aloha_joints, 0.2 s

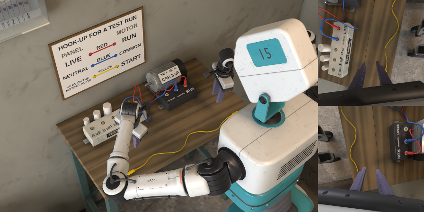R joints 92 46 -101 106 -99 77 -9, 483 -212 116, 14 -3 -99, 93 -34 14, 36. L joints 63 49 -63 101 -111 86 -30, 518 231 116, 20 -10 -97, -96 -24 -17, 36. Torso joints 395. Camera -443 808 1545, 54 -40 -74, -62 -79 -2
[1.101, 0.849, -1.105, 1.762, -1.930, 1.506, -0.523, 0.28, 1.608, 0.801, -1.770, 1.845, -1.734, 1.349, -0.151, 0.28, 0.395]

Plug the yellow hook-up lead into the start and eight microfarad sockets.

[1.145, 0.807, -1.168, 1.775, -1.960, 1.634, -0.543, 0.28, 1.621, 0.728, -1.808, 1.832, -1.721, 1.465, -0.162, 0.28, 0.395]
